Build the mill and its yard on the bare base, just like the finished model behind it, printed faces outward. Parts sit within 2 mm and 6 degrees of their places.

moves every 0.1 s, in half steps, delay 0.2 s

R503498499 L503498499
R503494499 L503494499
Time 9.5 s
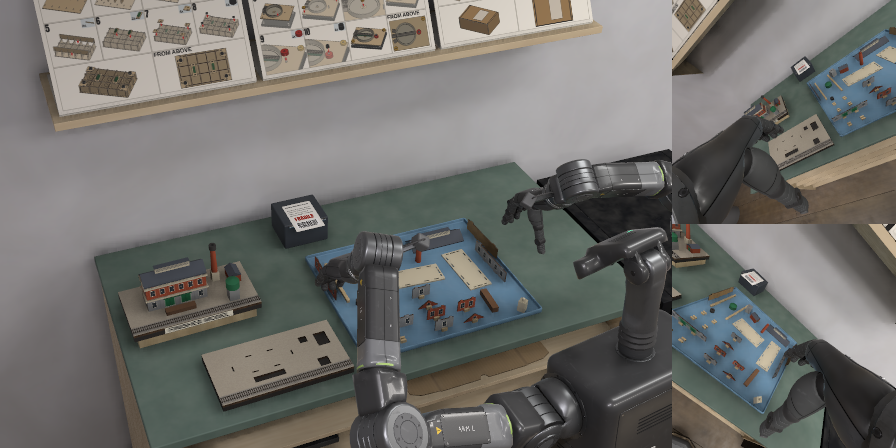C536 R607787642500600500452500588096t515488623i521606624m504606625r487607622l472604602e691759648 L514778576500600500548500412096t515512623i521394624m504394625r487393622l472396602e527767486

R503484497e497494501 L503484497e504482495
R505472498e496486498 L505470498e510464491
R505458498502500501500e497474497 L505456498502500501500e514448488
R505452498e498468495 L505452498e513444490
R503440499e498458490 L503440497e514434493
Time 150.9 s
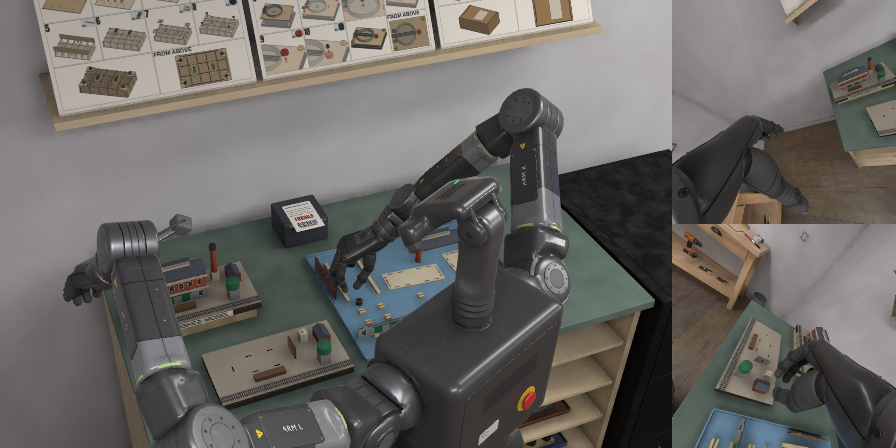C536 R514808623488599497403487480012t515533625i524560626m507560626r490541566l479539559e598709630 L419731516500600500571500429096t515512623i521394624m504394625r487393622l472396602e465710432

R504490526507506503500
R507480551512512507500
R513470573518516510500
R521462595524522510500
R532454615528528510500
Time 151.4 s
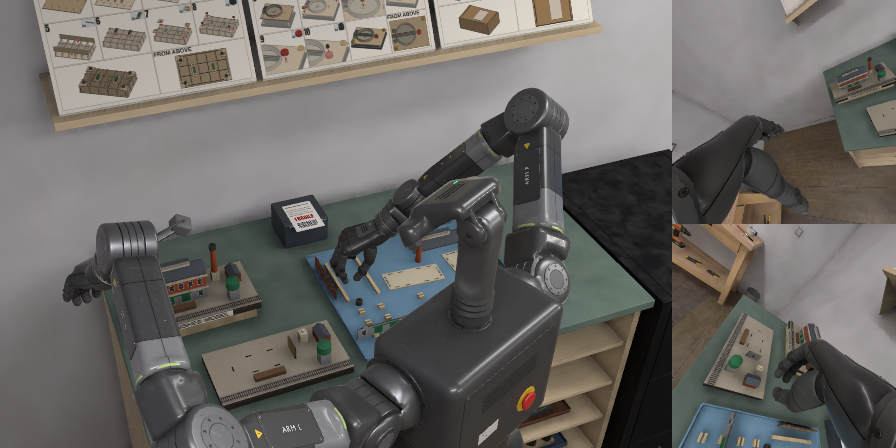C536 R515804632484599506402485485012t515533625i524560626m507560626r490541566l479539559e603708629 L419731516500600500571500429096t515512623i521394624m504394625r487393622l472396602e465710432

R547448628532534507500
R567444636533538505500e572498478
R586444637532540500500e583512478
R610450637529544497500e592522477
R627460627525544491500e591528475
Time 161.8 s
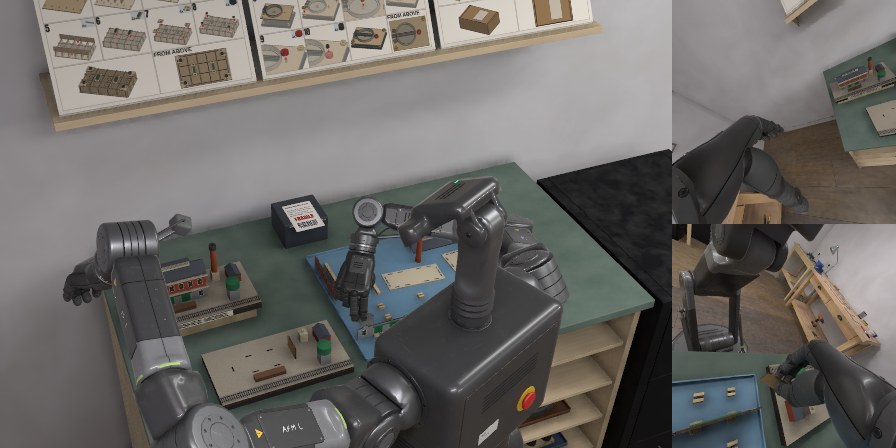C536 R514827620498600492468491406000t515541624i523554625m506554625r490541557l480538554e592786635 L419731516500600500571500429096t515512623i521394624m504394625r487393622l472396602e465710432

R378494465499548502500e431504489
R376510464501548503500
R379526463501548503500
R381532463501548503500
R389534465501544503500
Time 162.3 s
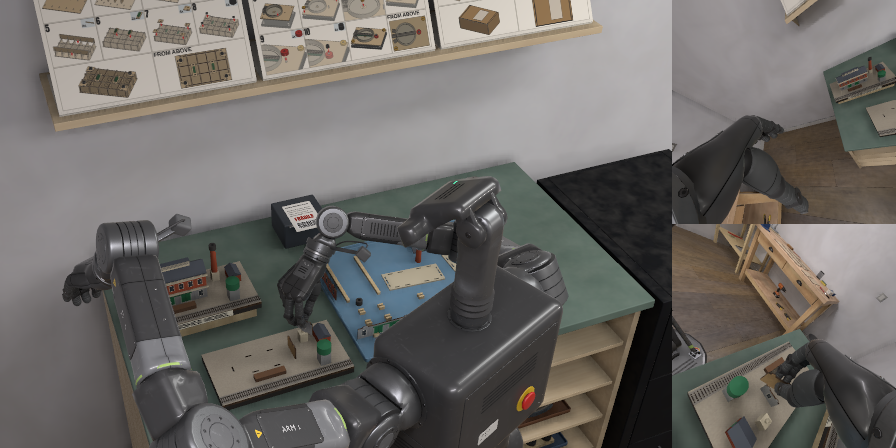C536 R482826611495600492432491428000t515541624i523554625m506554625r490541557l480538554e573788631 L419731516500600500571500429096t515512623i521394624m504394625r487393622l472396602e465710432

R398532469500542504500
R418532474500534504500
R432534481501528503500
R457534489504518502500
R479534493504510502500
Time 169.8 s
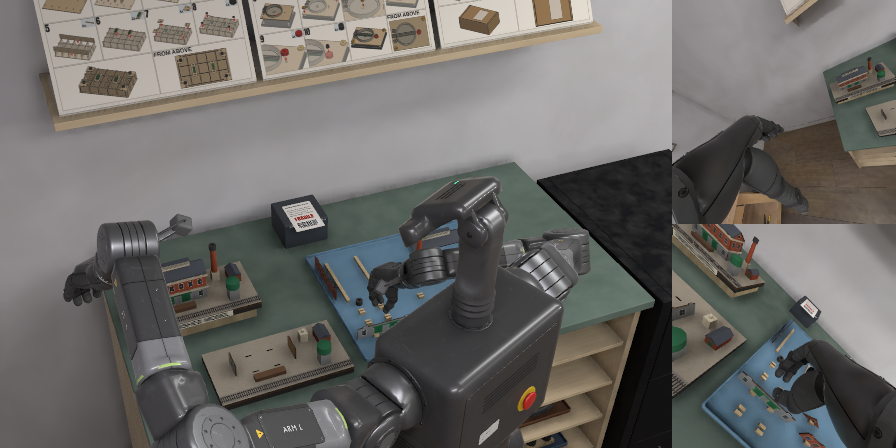C536 R538832636495600507451492587014t515532625i523561626m506562625r490540566l479539560e631785626 L419730516500600500571500429096t515512623i521394624m504394625r487393622l472396602e465710432

R530528512499514497500
R509524504
hold
hold
hold
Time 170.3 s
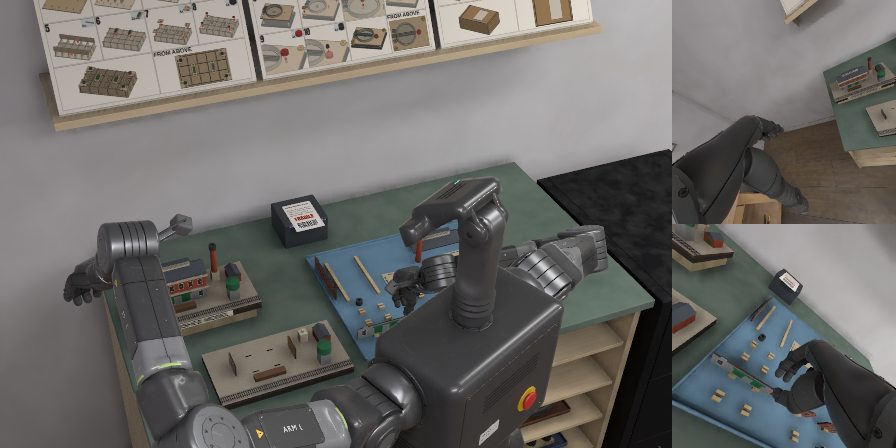C536 R545838638497600507463493592014t515532625i523561626m506562625r490540566l479539560e635784624 L419730516500600500571500429096t515512623i521394624m504394625r487393622l472396602e465710432

hold
hold
R499500502
R497500503
hold
R499500502
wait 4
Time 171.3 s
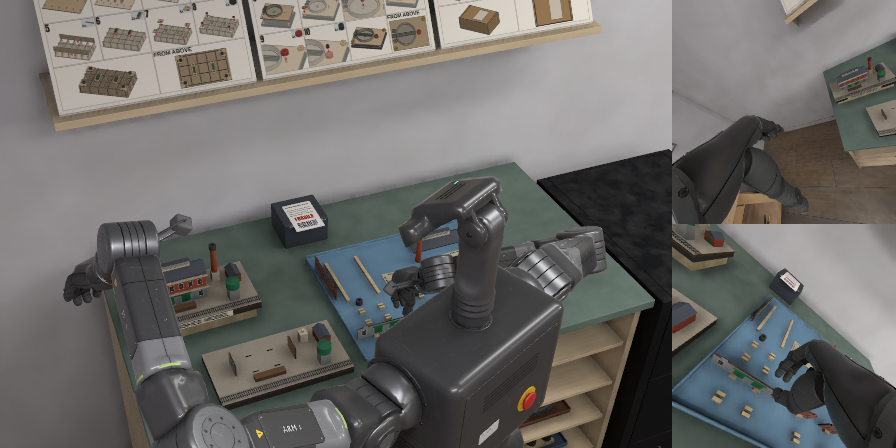C536 R545838639497600507462493592014t515532625i523561626m506562625r490540566l479539560e634784624 L419730516500600500571500429096t515512623i521394624m504394625r487393622l472396602e465710432

hold
R500514500
R502528501e496506498
R502536501e496506498
R501530503
R500524500500502500500
R500518500
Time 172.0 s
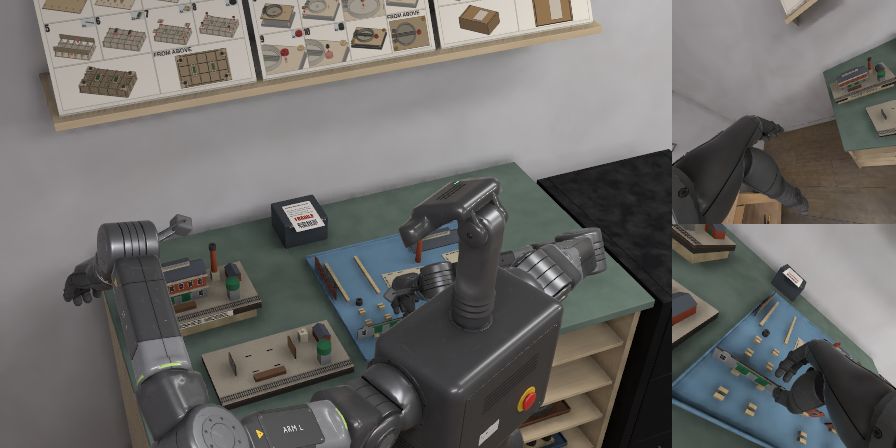C536 R545844639497600507462493592014t515532625i523561626m506562625r490540566l479539560e634785624 L419730516500600500571500429096t515512623i521394624m504394625r487393622l472396602e465710432

hold
hold
R500500500
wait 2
Rt500506500i500494500m500495500
hold
Ri500494500m500495500
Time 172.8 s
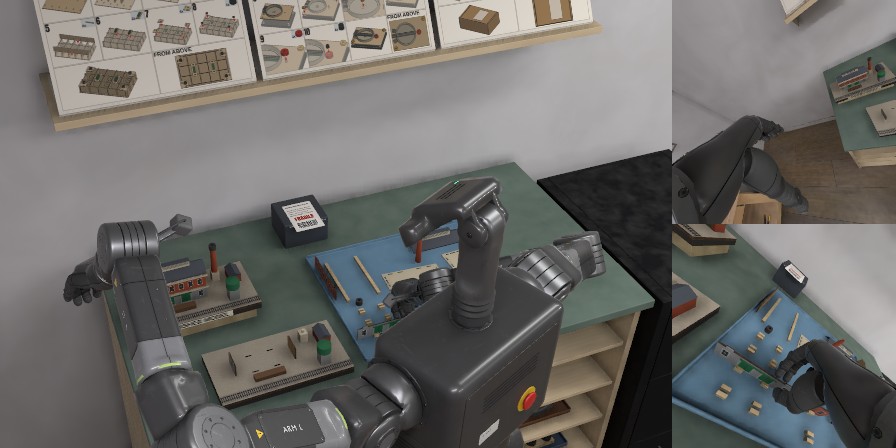C536 R545847639497600507463493593014t515533625i523561626m506562625r490540566l479539560e633787623 L419730516500600500571500429096t515512623i521394624m504394625r487393622l472396602e465710432

Rt500505500i500493500m500495500
Rt500505500m500495500
Rt500503500m500495500
R500496500t501505498i499495498m500498499
R500492500t502511495i498494497m500497497r500500498l500500498
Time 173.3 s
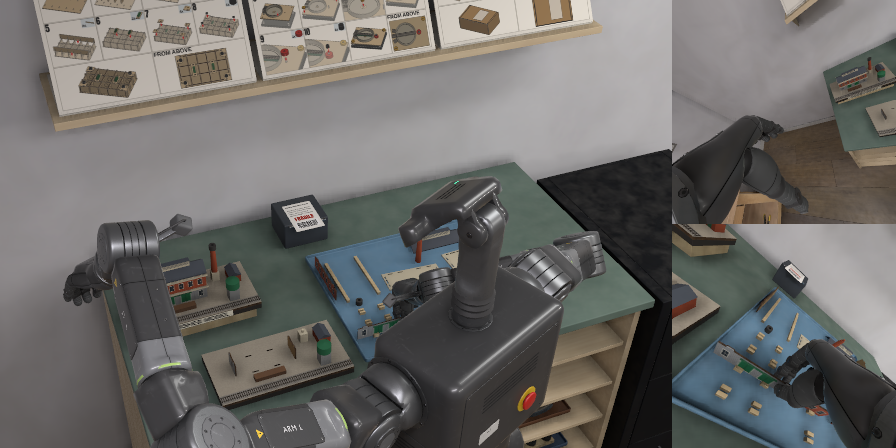C536 R545847639497600507463493593000t514539625i524553627m506554626r490540566l479539560e633787623 L419730516500600500571500429096t515512623i521394624m504394625r487393622l472396602e465710432

R499484502t502516494i498493497m499496497r500500497
R499476502l501500497
R499470502t502513495i498492497r500500497
R500468500m500494497r500500497l501501497
R501474503
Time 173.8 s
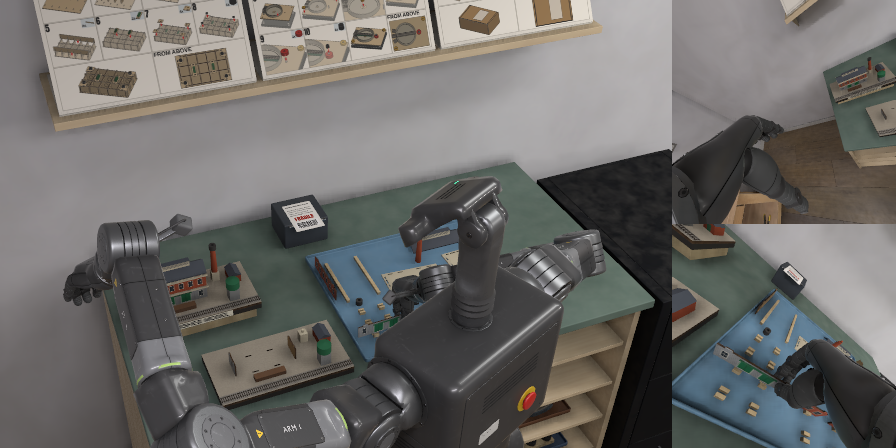C536 R545843639497600507463493593000t515540624i524553626m506554625r490540563l479539557e634785624 L419730516500600500571500429096t515512623i521394624m504394625r487393622l472396602e465710432

R500486500r500500497l500500498
Rr500501497l500500498
hold
Rr500501497l500501498
Rl501499500
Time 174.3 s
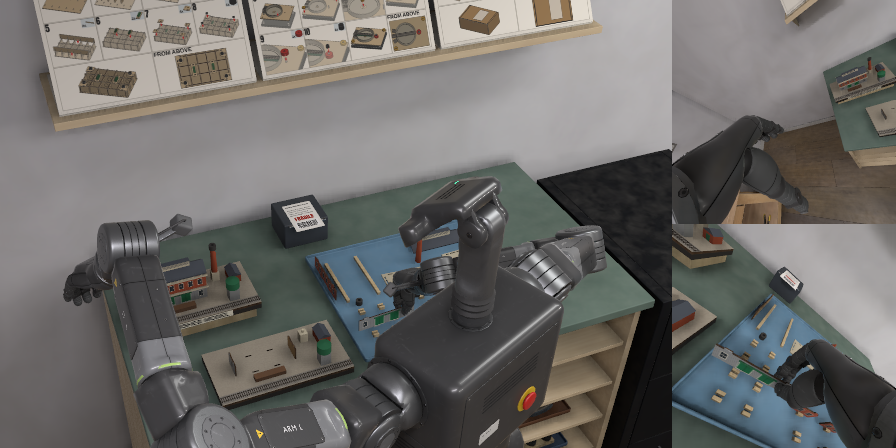C536 R545839639497600507463493593000t515540624i524553626m507554625r490541559l479540554e634784624 L419730516500600500571500429096t515512623i521394624m504394625r487393622l472396602e465710432

hold
hold
Rl501499501
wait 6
R489492495
R475486487
R455474477502500501500
R440466468
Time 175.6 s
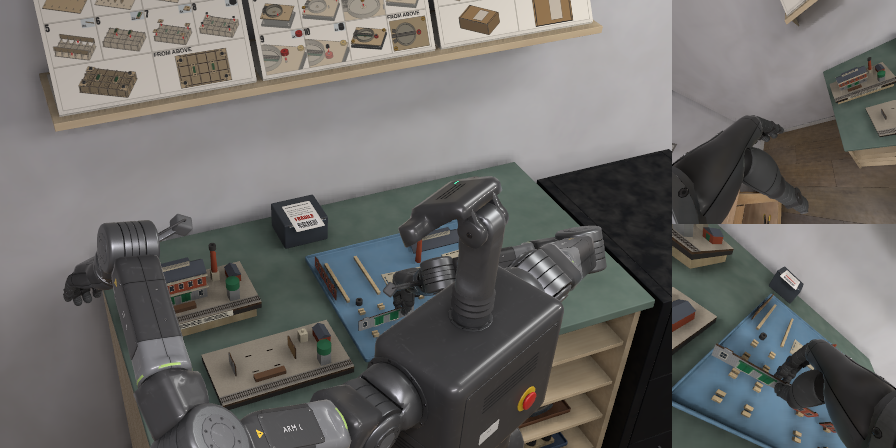C536 R544838638497600507463493593000t515540624i524553626m507554625r490541557l479539554e632786625 L420730516500600500571500429096t515512623i521394624m504394625r487393622l472396602e465710432

R420460458503500503500
R402460449503500503500e378560506
R390460441504502502500e355556500
R386460442504502502500e343546491
R383466438506502502500e346534479
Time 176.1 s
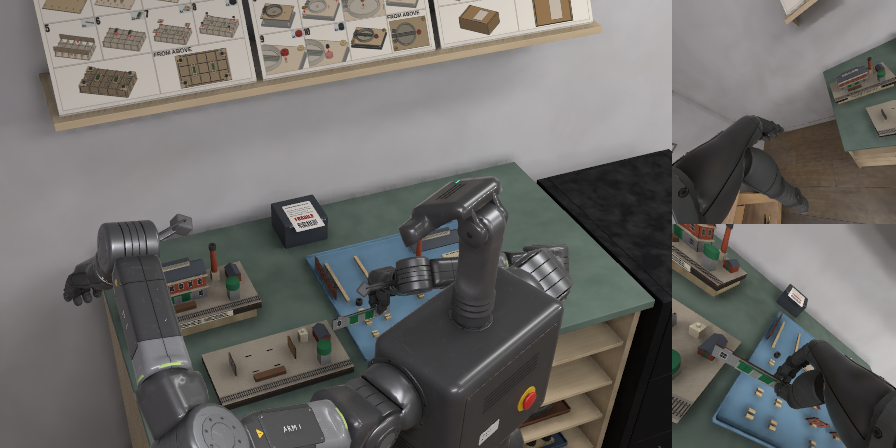C536 R525830628495600509464490593000t515540624i524553626m507554625r490541557l479539554e606800626 L419730516500600500571500429096t515512623i521394624m504394625r487393622l472396602e465710432

R383476438505502504500e350522470
R385486437505502504500e364510463
R390498441
R403516447503500503500
R421534456503500503500
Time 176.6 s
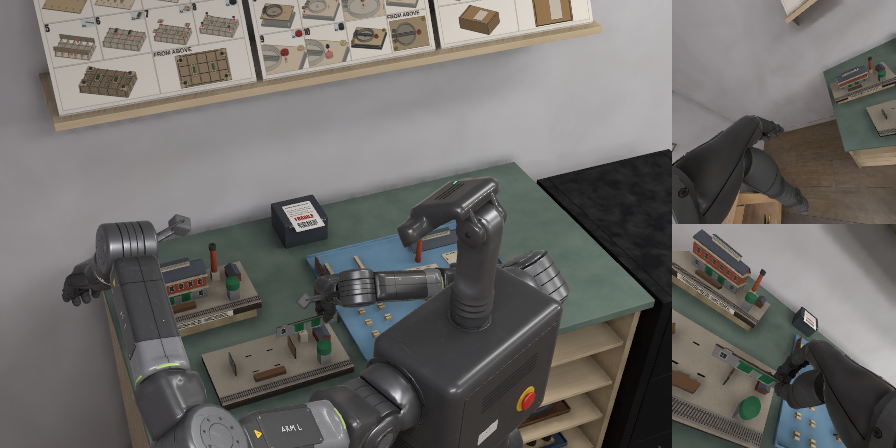C536 R495824612494599513466486593000t515540624i524553626m507554625r490541557l479539554e570805618 L419731516500600500571500429096t515512623i521394624m504394625r487393622l472396602e465710432

R445552471
R468562482501500503500
R488560493e500514485
R498546499
R502532501
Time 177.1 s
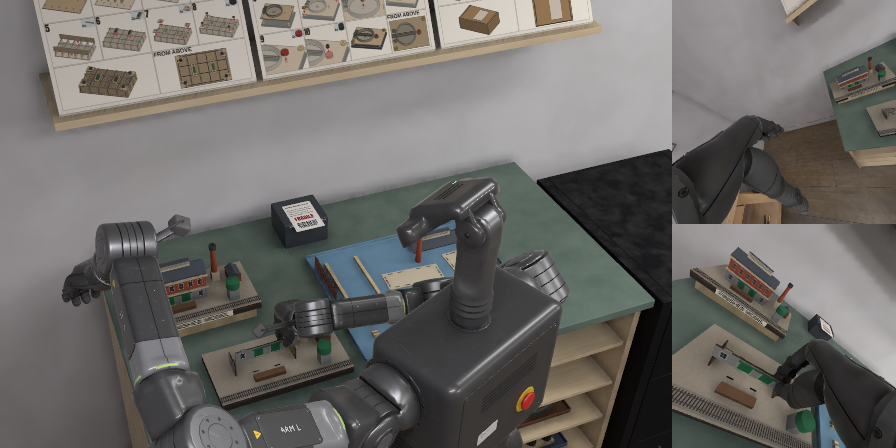C536 R479835604493599515466484593000t515540624i524553626m507554625r490541557l479539554e560809609 L419731516500600500571500429096t515512623i521394624m504394625r487393622l472396602e465710432

R502522501
R502512501
hold
hold
hold
